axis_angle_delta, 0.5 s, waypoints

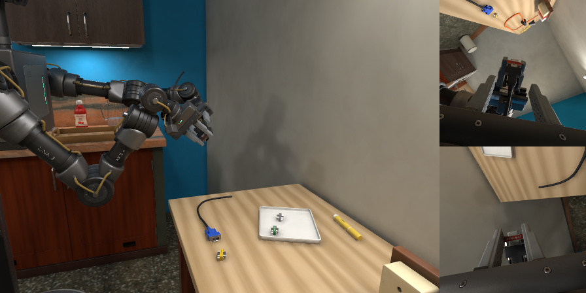R 634 -201 229, 76 13 -64, -65 24 -72, 30. L 640 -118 251, -16 -97 -16, 65 -23 72, 55. Camera 407 -1095 440, 29 92 -25, 96 -30 0

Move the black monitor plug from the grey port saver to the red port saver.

right position: 0.0 0.0 0.0; rotation: 0.92 -0.01 -0.39 0.1; gripper: 0.0
left position: 0.4 2.5 0.5; rotation: -0.41 -0.14 -0.90 0.2
